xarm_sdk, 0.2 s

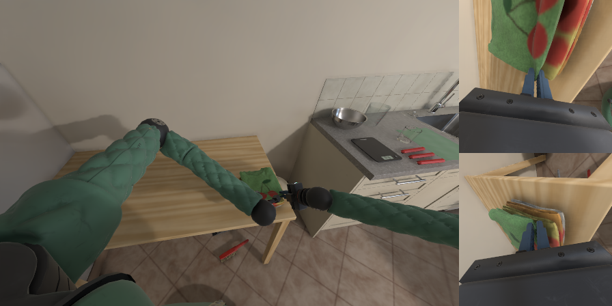R 658 -118 879, 49 49 -73, -65 -35 -67, 7. L 581 27 880, 64 23 -74, -65 -34 -67, 7. Base. Camera 145 18 1555, 73 19 -66, 25 -97 0
right.set_servo_cartesian([658.3, -117.7, 879.3, -137.1, 8.3, -54.0])
right.set_gripper_position(58)
left.set_servo_cartesian([580.6, 26.7, 879.7, -137.5, -3.7, -65.7])
left.set_gripper_position(53)
base.move(0.0, 0.0, 0.0)

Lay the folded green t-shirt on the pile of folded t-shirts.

right.set_servo_cartesian([658.6, -116.9, 882.0, -137.2, 8.4, -53.9])
right.set_gripper_position(196)
left.set_servo_cartesian([581.3, 27.7, 881.4, -138.1, -3.5, -65.6])
left.set_gripper_position(100)
